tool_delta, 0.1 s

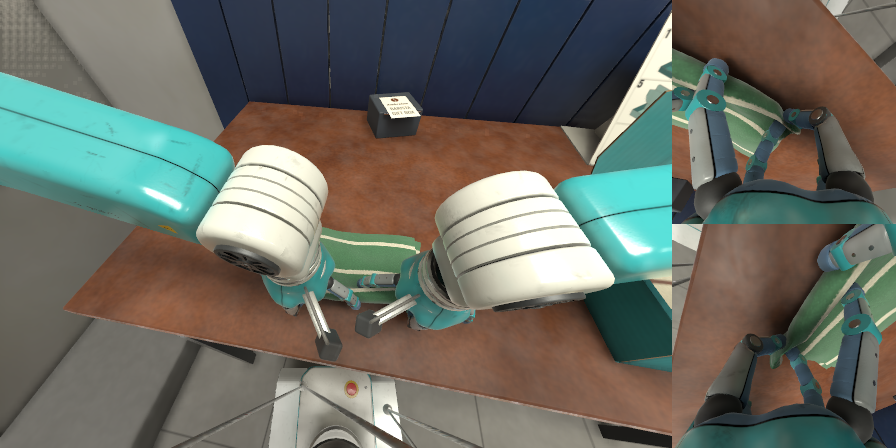R 113 328 114, 3 98 18, 32 -18 93, 0, tips 0 -5 121, 76 0 122, 0 8 122, -75 0 122. L -43 329 133, 1 99 16, -33 15 -93, 0, tips 0 8 121, 76 0 122, 0 -5 119, -75 0 122. Base. Head 0 52. Camera 353, 0 79 61, 100 0 0

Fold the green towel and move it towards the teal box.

R499498500502499500500t500513492i500500500m500479486r500500500 L501502500498501500500t500489493i500500500m500514491r500500500 B500500500
